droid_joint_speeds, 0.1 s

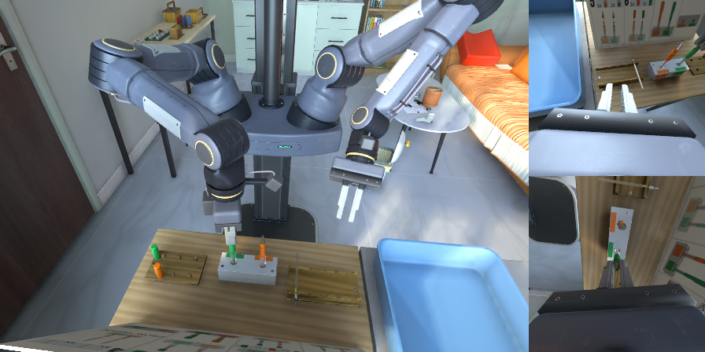R joints 8 71 54 73 109 -81 -47, 556 -29 907, 0 0 -100, 98 20 0, 10. L joints 41 37 30 134 2 -33 129, 470 212 907, 74 -21 -64, -27 -96 0, 15. Torso joints 542. Base. Camera 968 84 1401, -78 -8 -62, -11 99 0

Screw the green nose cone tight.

[-0.02, -0.03, -0.07, 0.02, 0.06, 0.05, 1.99, 0.93, 0.00, 0.01, 0.00, 0.00, -0.01, -0.01, 0.00, 0.86, 0.002, 0.000, 0.000, 0.00]
